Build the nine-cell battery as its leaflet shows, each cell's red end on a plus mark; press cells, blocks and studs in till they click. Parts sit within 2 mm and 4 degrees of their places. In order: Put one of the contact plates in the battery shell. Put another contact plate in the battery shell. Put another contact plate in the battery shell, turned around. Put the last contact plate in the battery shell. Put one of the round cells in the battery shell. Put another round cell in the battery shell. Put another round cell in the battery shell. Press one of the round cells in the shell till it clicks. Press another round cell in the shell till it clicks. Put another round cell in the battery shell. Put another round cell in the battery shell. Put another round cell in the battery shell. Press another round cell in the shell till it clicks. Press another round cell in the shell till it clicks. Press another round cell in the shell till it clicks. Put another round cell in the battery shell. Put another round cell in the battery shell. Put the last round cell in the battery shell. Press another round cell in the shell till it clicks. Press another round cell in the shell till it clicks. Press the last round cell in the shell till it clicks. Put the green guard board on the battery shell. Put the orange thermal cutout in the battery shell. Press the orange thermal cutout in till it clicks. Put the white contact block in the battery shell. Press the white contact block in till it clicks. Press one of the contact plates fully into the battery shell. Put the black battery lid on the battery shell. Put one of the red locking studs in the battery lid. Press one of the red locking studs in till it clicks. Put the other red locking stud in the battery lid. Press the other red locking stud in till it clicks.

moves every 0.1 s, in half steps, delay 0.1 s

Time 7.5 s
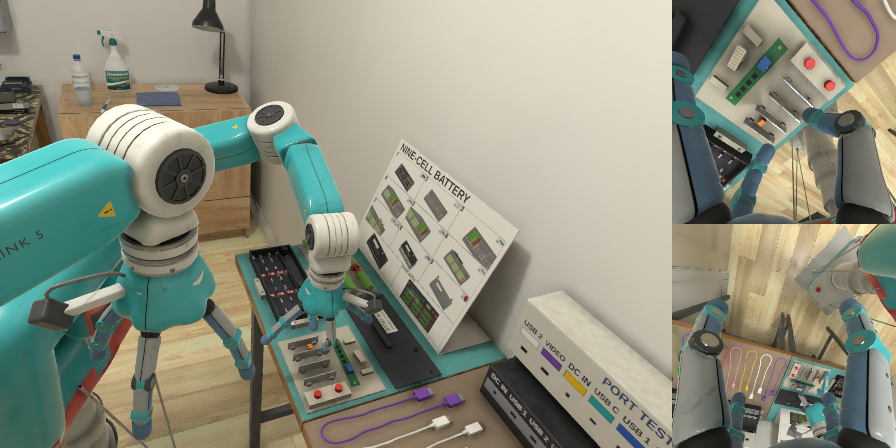C531 R472589328501600500505500600126t500427623i572500623m500572623r428500623e425553275 L510650398500600500540500408034t500529623i596500608m500481623r404500608e481583463

L496536493t500488500m500505500
L497518497t500488500m500503500
Lt500492496i498500501m500515493r502500501
Lt500497500i500500501m500502500r500500501
Lt500492496i499500501m500511494r501500501
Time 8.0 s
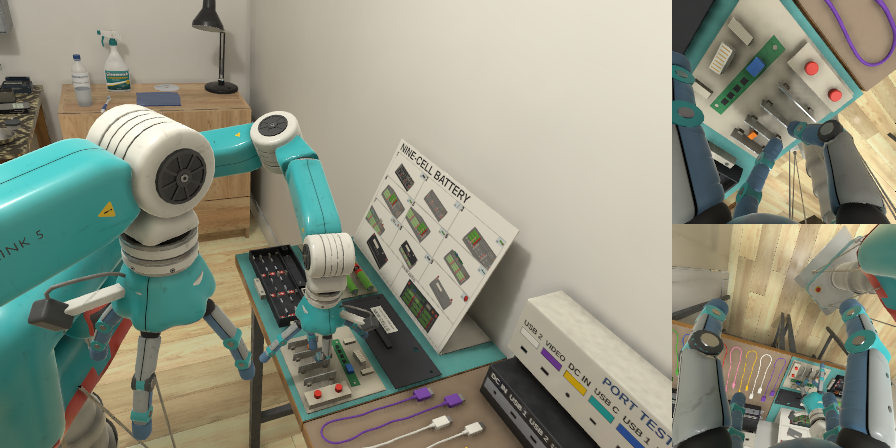C531 R472589328501600500505500600126t500427623i572500623m500572623r428500623e425553275 L510656398500600500540500408007t500513621i595500609m500493621r405500609e482586462

Lt500483490i498500502m500521484r502500502
Lt500500501i501500500m500499500r499500500
L498494500t500506504m500489506
hold
hold
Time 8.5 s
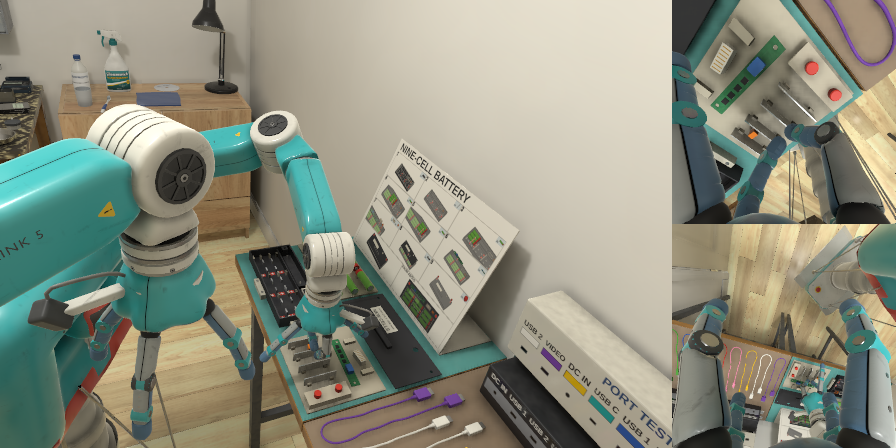C531 R472589328501600500505500600126t500427623i572500623m500572623r428500623e425553275 L510655398500600500540500408009t500512622i596500609m500490622r404500609e482586462

hold
L499518504500498500500
L500538508
L499538506
L500524500
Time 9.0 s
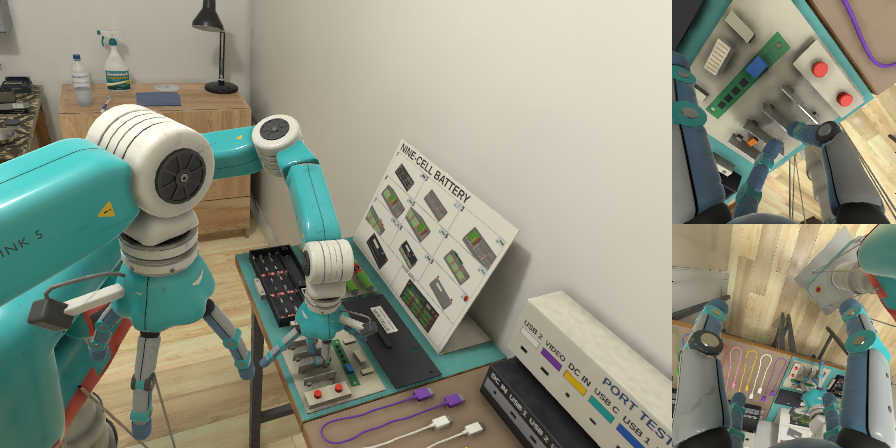C531 R472589328501600500505500600126t500427623i572500623m500572623r428500623e425553275 L510662399500600500541500409012t500513623i596500609m500487623r404500609e483589463

L498514498
L498508500
hold
hold
L498498500
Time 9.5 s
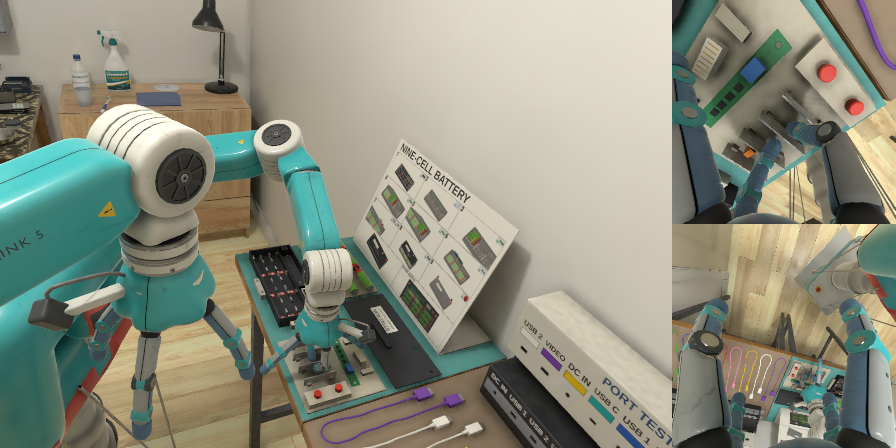C531 R472589328501600500505500600126t500427623i572500623m500572623r428500623e425553275 L510664399500600500541500409012t500513623i596500609m500487623r404500609e484590462

hold
hold
hold
Lt500495500m500505500
hold
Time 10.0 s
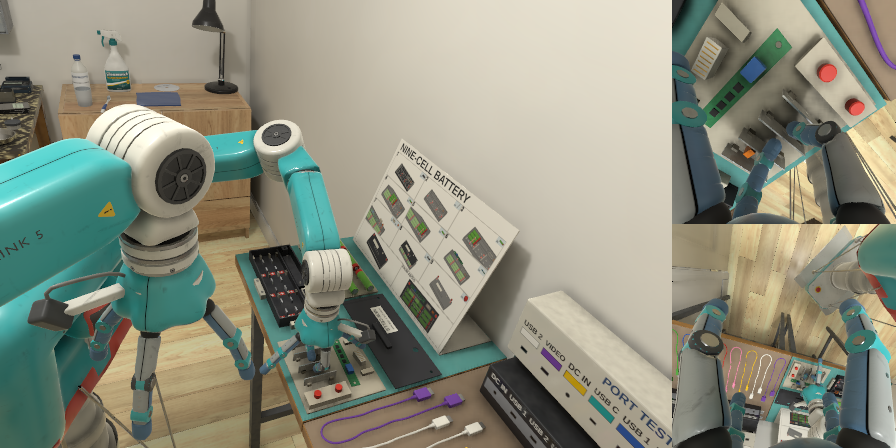C531 R472589328501600500505500600126t500427623i572500623m500572623r428500623e425553275 L510664399500600500541500409011t500512623i596500609m500488623r404500609e484590462

Lt500495500m500505500
Lt500495500m500506500
Lt500495500m500506500
Lt500499500m500502499
Lt500497497i498500501m500507495r502500501
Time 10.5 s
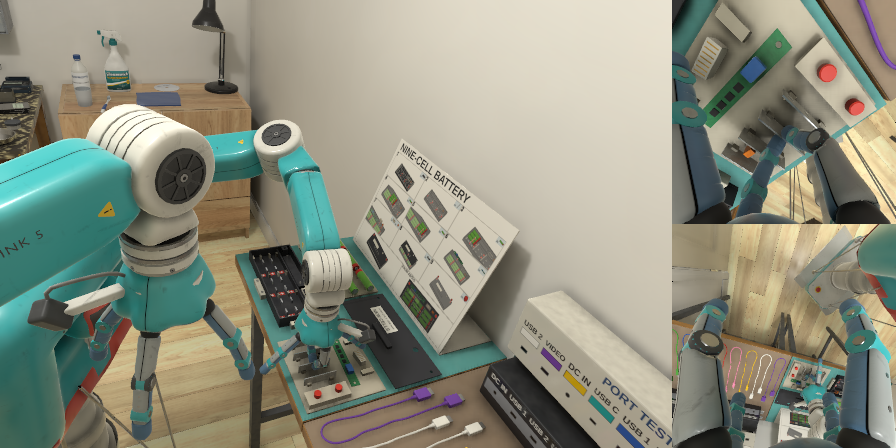C531 R472589328501600500505500600126t500427623i572500623m500572623r428500623e425553275 L510664399500600500541500409000t500506624i596500609m500494624r404500609e484590463

Lt500493495i495500504m500512492r505500504
Lt500491494i495500504m500513491r505500504
Lt500492495i495500504m500512493r505500504
Lt500492495i495500504r505500504
L498494500i494500504r506500504
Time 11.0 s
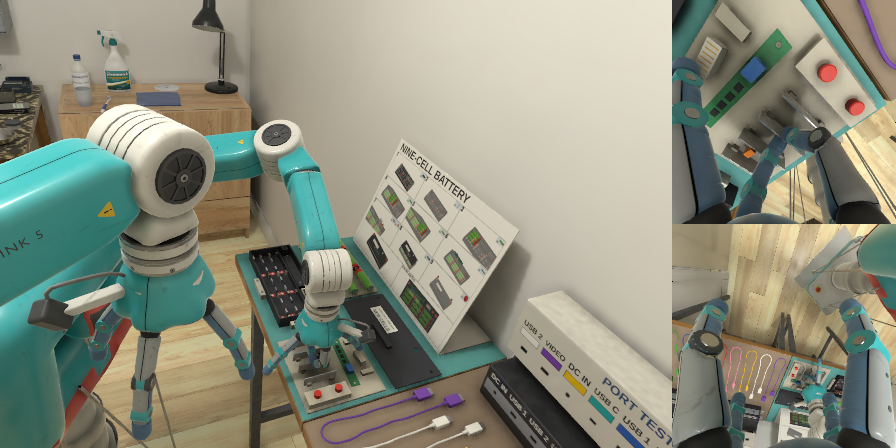C531 R472589328501600500505500600126t500427623i572500623m500572623r428500623e425553275 L510664399500600500541500409000t500505622i590500614m500495623r410500614e484590463

L498486500i494500504r506500504
L500476500i494500504r506500504
L495468507498500498500i494500503r506500503
L490460521i494500503r506500503
L482464541496500499500i494500503r506500503
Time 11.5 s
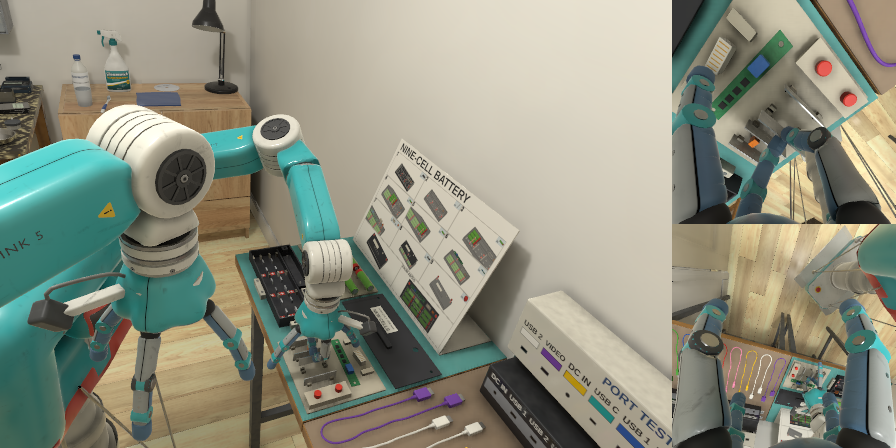C531 R472589328501600500505500600126t500427623i572500623m500572623r428500623e425553275 L509658401501600499541499409000t500505622i580500619m500495623r420500619e482587466

L473478565491500496500
L469490583487500495500i496500502r504500502e470478605
L464496590487500495500
L465498583489500494500
L471500574491500496500
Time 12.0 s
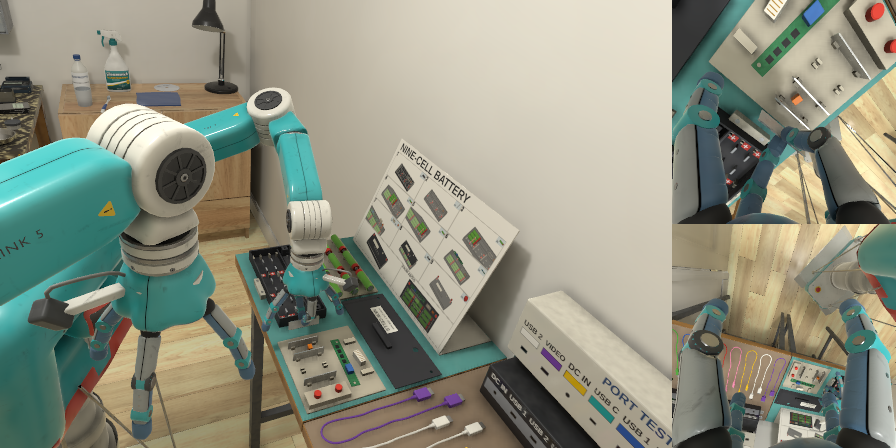C531 R472589328501600500505500600126t500427623i572500623m500572623r428500623e425553275 L502656421506599489540487409000t500505622i576500622m500495623r424500622e474582492

L478502558493500497500
L482504541
L489504525
hold
L498498502
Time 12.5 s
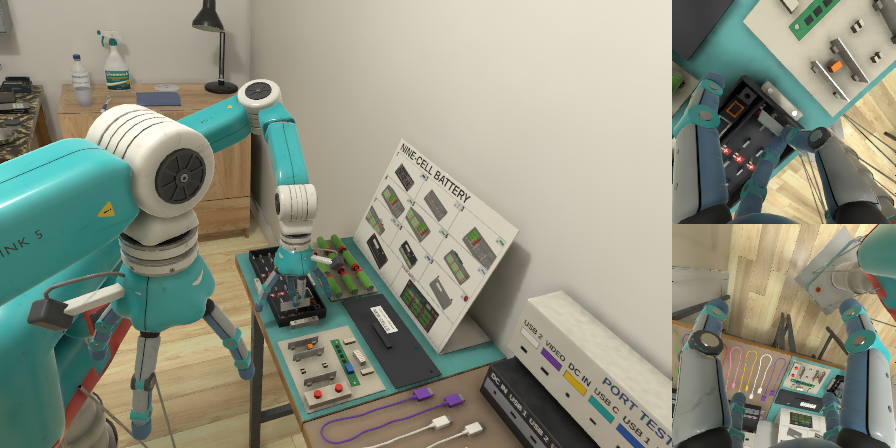C531 R472589328501600500505500600126t500427623i572500623m500572623r428500623e425553275 L498657431507599486540484410000t500505622i575500622m500495623r425500622e468583503

hold
hold
L498500500
L498504500
L498508498
L498508498
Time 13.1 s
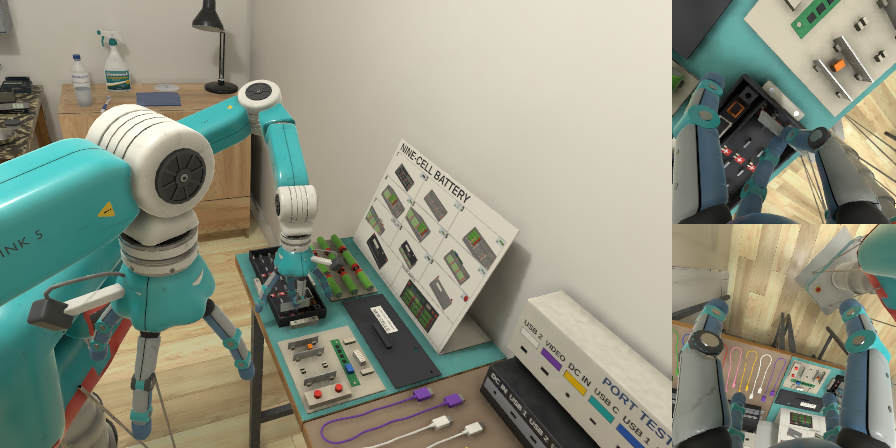C531 R472589328501600500505500600126t500427623i572500623m500572623r428500623e425553275 L498658431507599486540484410000t500505622i575500622m500495623r425500622e468584503

L498508500
L498508500
L498508500
L498508500
L498506502
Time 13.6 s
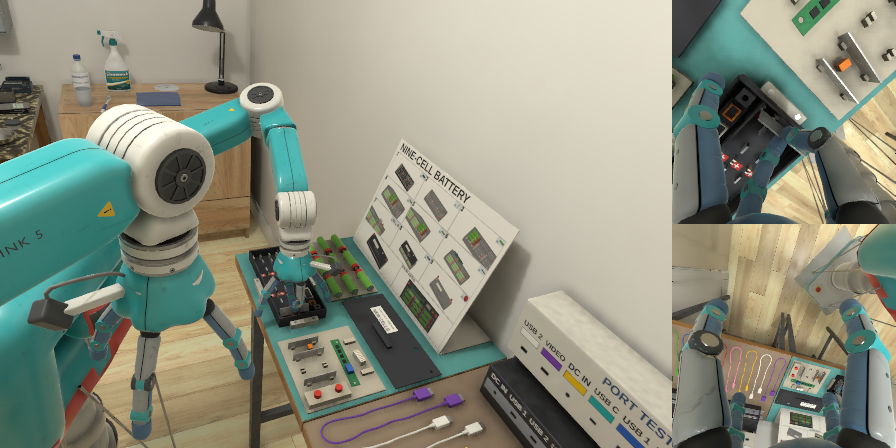C531 R472589328501600500505500600126t500427623i572500623m500572623r428500623e425553275 L498661431507599486540484410000t500505622i575500622m500495623r425500622e469585502

L500506502
L500504500
L500504500
hold
hold
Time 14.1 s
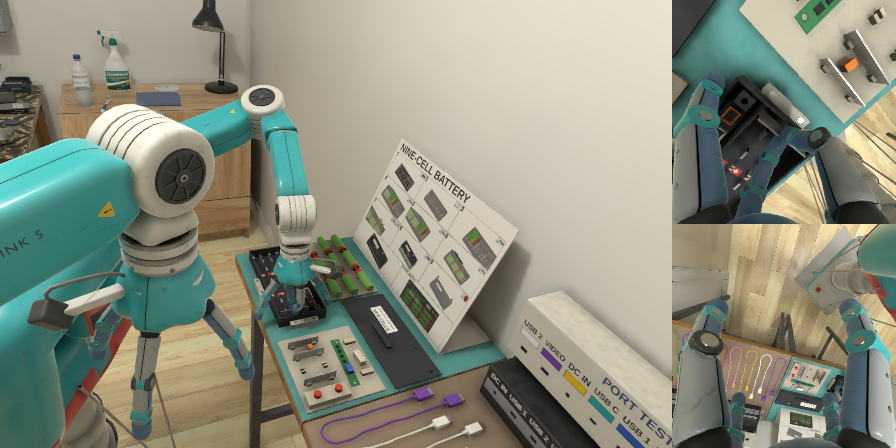C531 R472589328501600500505500600126t500427623i572500623m500572623r428500623e425553275 L498663431507599486540484410000t500505622i575500622m500495623r425500622e470586502

hold
Lt500495497m500508495
L498494500t500499499m500502499
Lt500501500m500499500
L498492500t500502500m500498500
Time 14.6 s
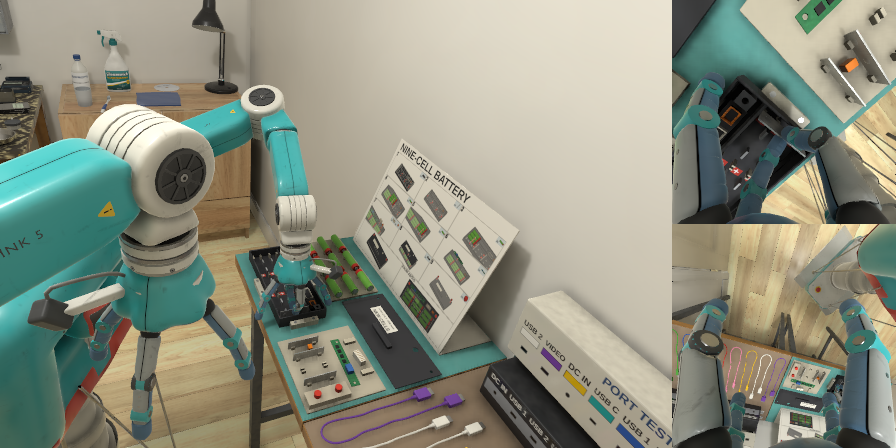C531 R472589328501600500505500600126t500427623i572500623m500572623r428500623e425553275 L498663431507599486540484410000t500507623i575500622m500494623r425500622e469586502

L498486500t500503500m500497500
L498480500t500504500i503500499m500495500r497500499
L498476500t500504500i511500494m500495500r489500494
L501472496i514500492r486500492
L509472476i513500492r487500492
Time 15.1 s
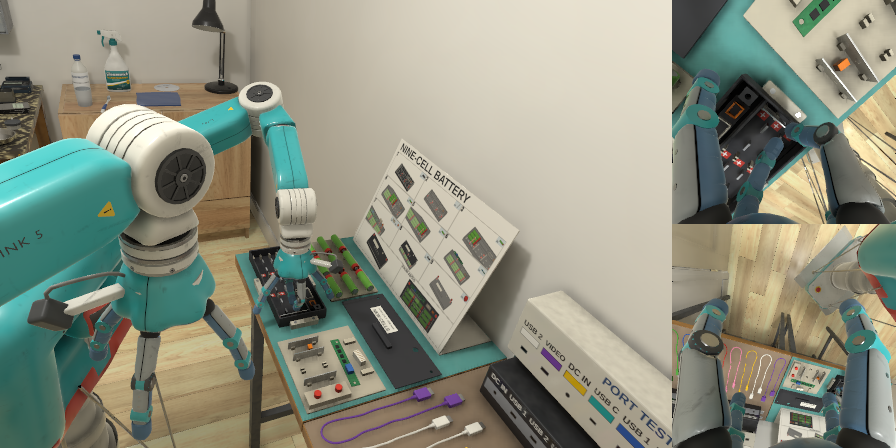C531 R472589328501600500505500600126t500427623i572500623m500572623r428500623e425553275 L498658431507599486540484410010t500512622i584500617m500489623r416500617e468584503

L518476451502500502500i510500492r490500492e526486449
L527484427507500505500i507500494r493500494e541490417
L533494409511500506500e550502393
L538498402513500505500t500501501e546506381
L538498402513500503500i502500499r498500499
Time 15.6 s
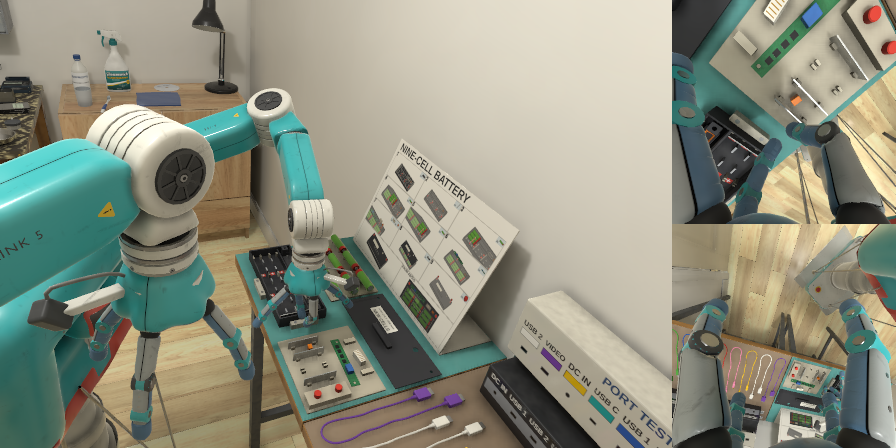C531 R472589328501600500505500600126t500427623i572500623m500572623r428500623e425553275 L506655411503600493541493409011t500512623i595500609m500488623r405500609e479583480

L531506409511500504500
L528512422509500504500
L522514442
L514512462
L506508480
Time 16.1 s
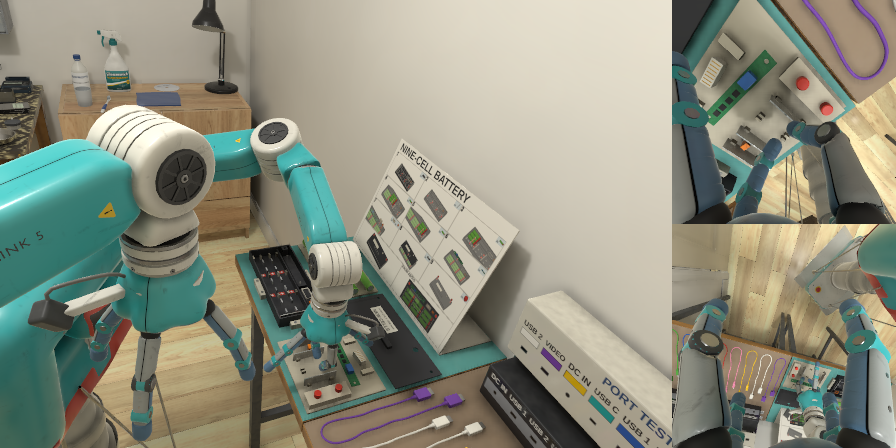C531 R472589328501600500505500600126t500427623i572500623m500572623r428500623e425553275 L513658392500600500541500409012t500513623i596500608m500488623r404500608e483589456

hold
hold
hold
hold
L498512500
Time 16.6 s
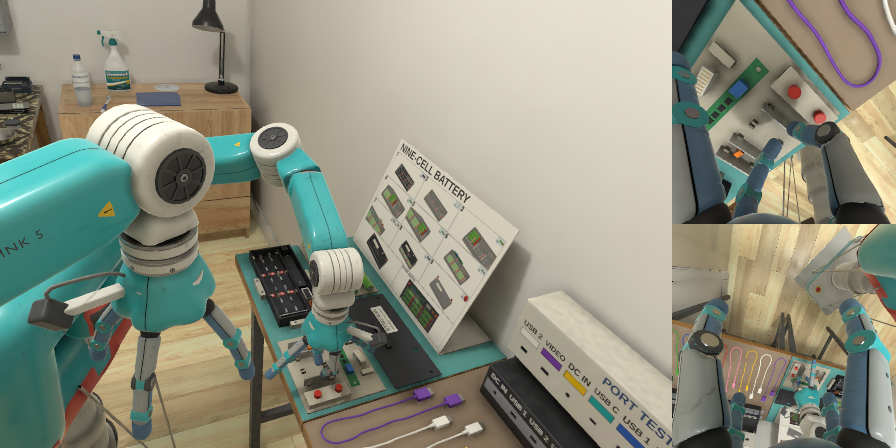C531 R472589328501600500505500600126t500427623i572500623m500572623r428500623e425553275 L513659392500600500541500409012t500513623i596500609m500488623r404500609e483589456

L498524500
L498526502
L500516500
L498506498
L498500500
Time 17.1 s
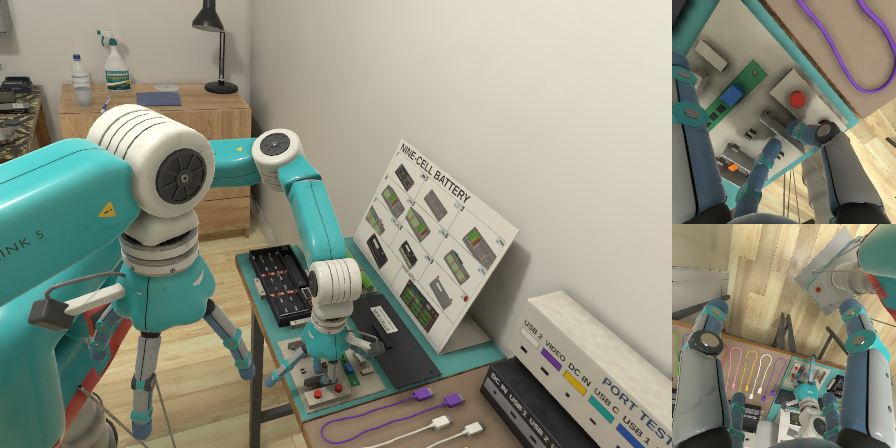C531 R472589328501600500505500600126t500427623i572500623m500572623r428500623e425553275 L513664392500600500541500409012t500513623i596500609m500488623r404500609e484592455

hold
hold
Lt500495500m500504500
Lt500494500
Lt500494500m500505500
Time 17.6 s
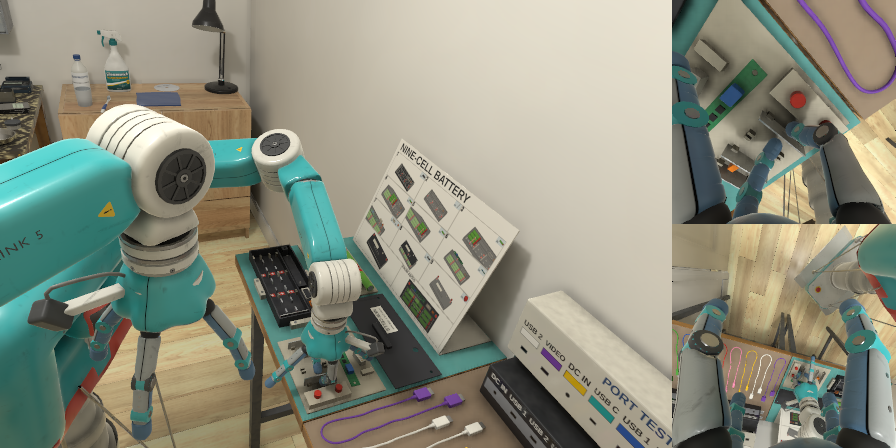C531 R472589328501600500505500600126t500427623i572500623m500572623r428500623e425553275 L513665392500600500541500409006t500509624i596500609m500490623r404500609e484592455

Lt500494500m500505500
Lm500505500
L498494500t500498499m500503499
L498492500t500496497i499500501m500507496r501500501
L498484498t500492494i497500503m500511492r503500503
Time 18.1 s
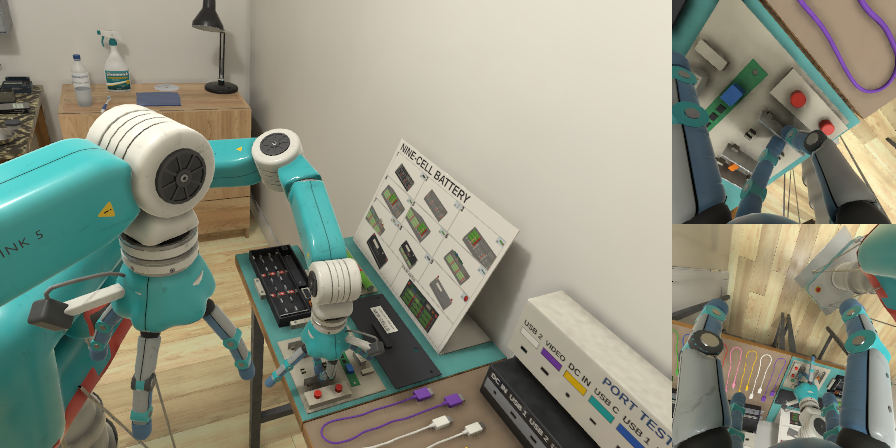C531 R472589328501600500505500600126t500427623i572500623m500572623r428500623e425553275 L513664392500600500541500409000t500505624i596500609m500493624r404500609e484592456

L498474502t500490494i494500505m500513492r506500505
L494464518i494500505r506500505
L483464536i494500504r506500504
L473476561i495500504r505500504
L465488583i494500504r506500504
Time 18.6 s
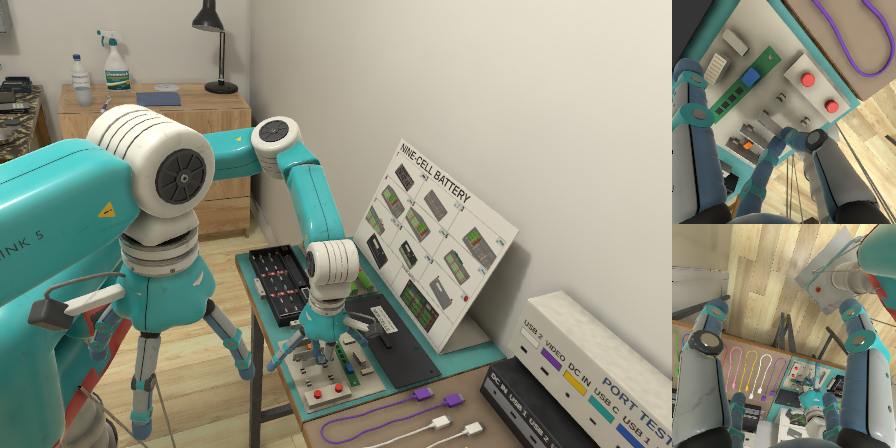C531 R472589328501600500505500600126t500427623i572500623m500572623r428500623e425553275 L510657399500600500541499409000t500504623i588500615m500494623r412500615e482586464

L463494592e480476588
L461496591e474476586
L461496591i496500502r504500502
L463498592
L463498594i496500502r504500502
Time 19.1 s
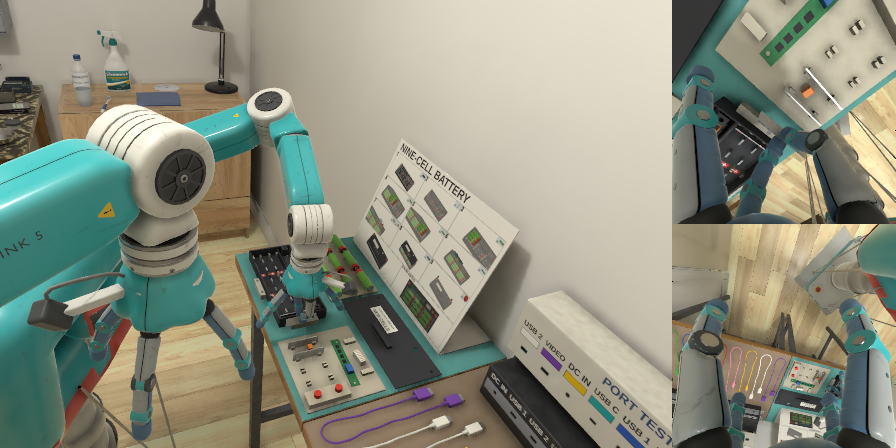C531 R472589328501600500505500600126t500427623i572500623m500572623r428500623e425553275 L500657424501600499541499409000t500504623i582500619m500494623r418500619e475581489

L461498591i496500502r504500502
L465500581
L470502570i497500502r503500502
L477504554
L483506536
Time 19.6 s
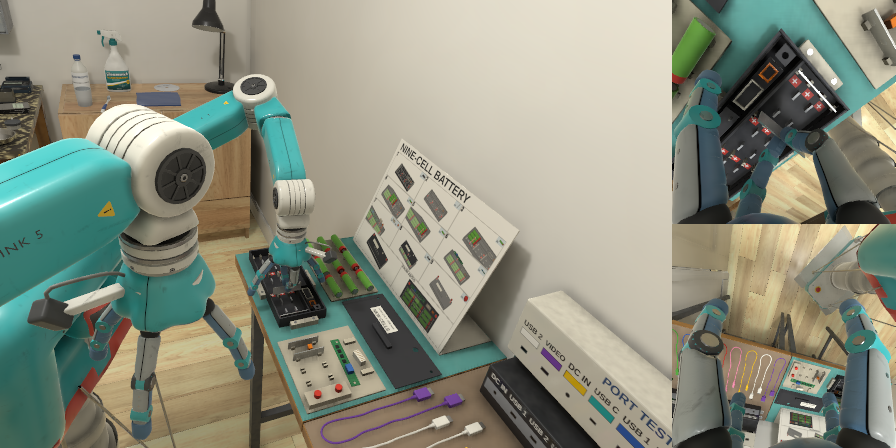C531 R472589328501600500505500600126t500427623i572500623m500572623r428500623e425553275 L492658445500600499541499409000t500504623i578500621m500494623r422500621e463582508

L492504518i500500499m500513492r500500499
hold
hold
Li499500501r501500501
hold
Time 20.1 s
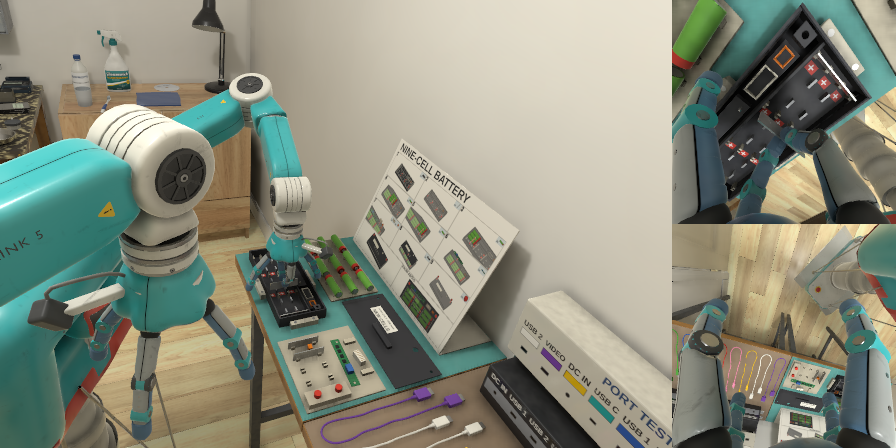C531 R472589328501600500505500600126t500427623i572500623m500572623r428500623e425553275 L491659447500600500541500409000t500504623i577500621m500494623r423500621e462582510

L500502498
L500506498
L498508498500502500500
L498508498e503498495
L498508498
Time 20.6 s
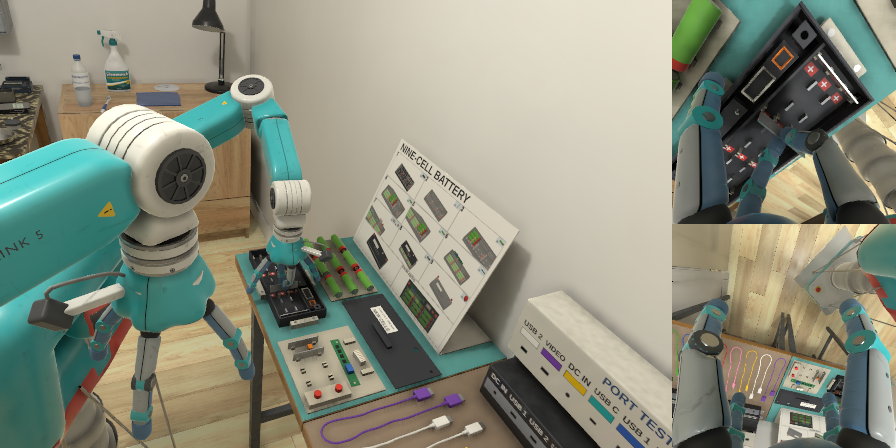C531 R472589328501600500505500600126t500427623i572500623m500572623r428500623e425553275 L491661447500600500540500408000t500504623i576500622m500494623r424500622e463583509

L500506500
L500506502
L500504500
L500504500
L498504500
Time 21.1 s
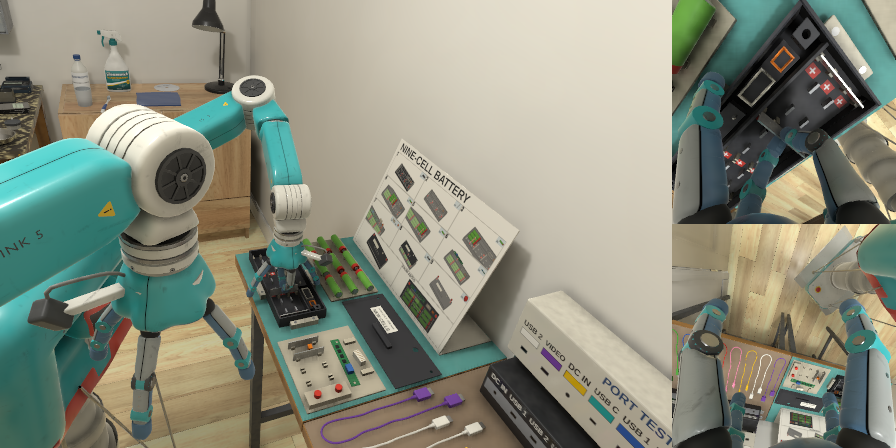C531 R472589328501600500505500600126t500427623i572500623m500572623r428500623e425553275 L491663447500600500540500408000t500504623i576500622m500494623r424500622e463583509

L498504500
L498504498
L498504498
L498502500
hold
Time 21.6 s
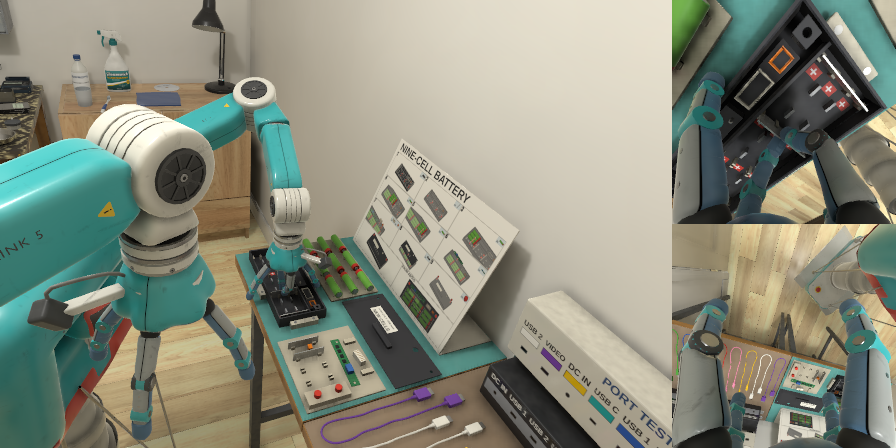C531 R472589328501600500505500600126t500427623i572500623m500572623r428500623e425553275 L491665447500600500540500408000t500504623i576500622m500494623r424500622e464584508

hold
Lt500493496i501500499m500510494r499500499
L498494500t500497499i501500500m500504498r499500500
Lt500501500i500500501m500499500r500500501
L500492500t500502500i499500500m500498500r501500500
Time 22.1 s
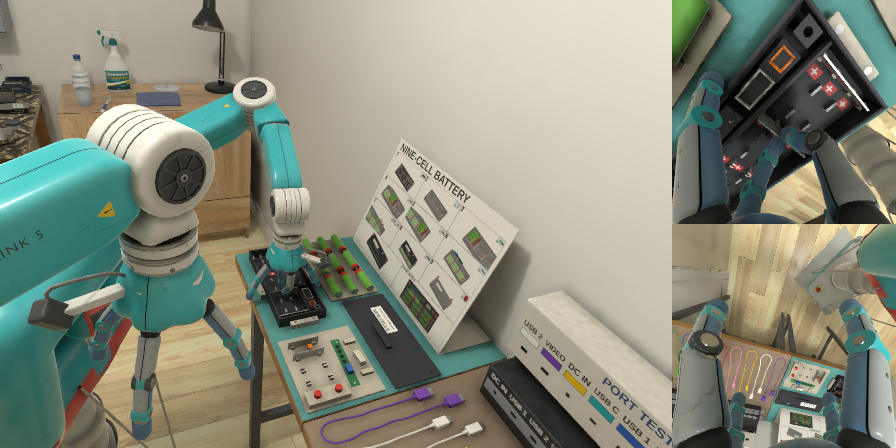C531 R472589328501600500505500600126t500427623i572500623m500572623r428500623e425553275 L491664447500600500540500408000t500505624i577500622m500493623r423500622e464584509

L500486500t500503499m500497499
L498480500t500504500m500496500
L498476500t500505500i508500496m500496500r492500496
L500472498500502500500t500504500i518500489r482500489
L505472485500514500500t500503500i519500488r481500488
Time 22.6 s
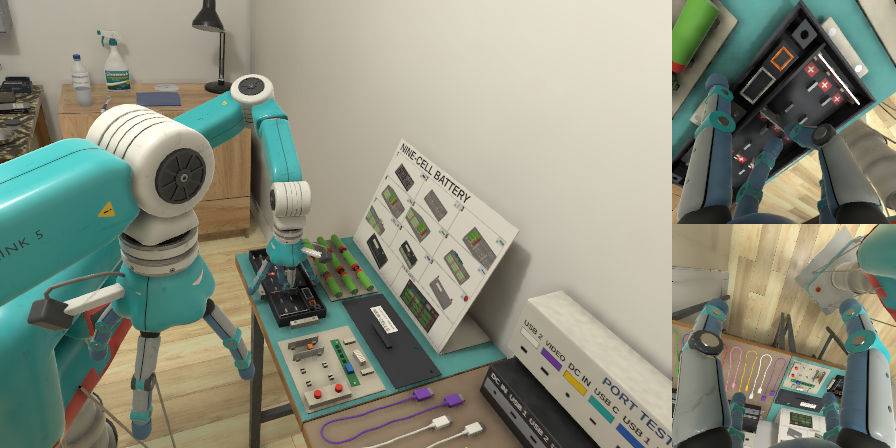C531 R472589328501600500505500600126t500427623i572500623m500572623r428500623e425553275 L491660447500600500539500408009t500511623i579500621m500488623r421500621e463582509

L510476471500532500500i512500491r487500491
L511486465500554500500i505500496r494500496
L509494467500570500500i505500495r496500497e521500475
L508496472500576500500i506500495r496500497
L509496474500578498500
